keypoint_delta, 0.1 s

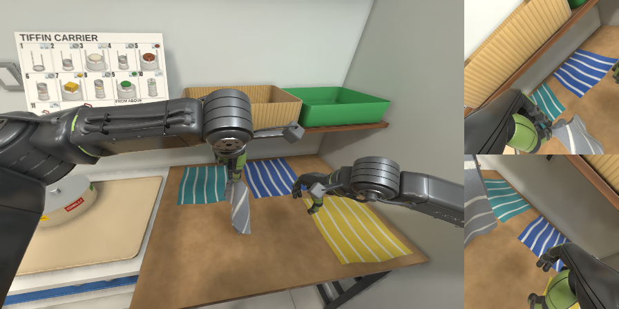R 222 395 312, 0 100 1, -27 0 96, 46, tips 15 16 124, 24 78 126, 7 77 125, -10 40 66, -21 39 59. L 8 275 306, -1 100 1, 0 1 -100, 0, tips 17 -34 124, 24 -46 124, 4 -42 123, -10 -43 56, -22 -41 51. Base. Head -9 34. Camera 1325, 0 57 82, 100 0 0

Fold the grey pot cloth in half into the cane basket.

R500500500t500500500i500500500r500500500l500500500 L500500500t500485495i497508497m502505497r500500500l501501501 B500500500
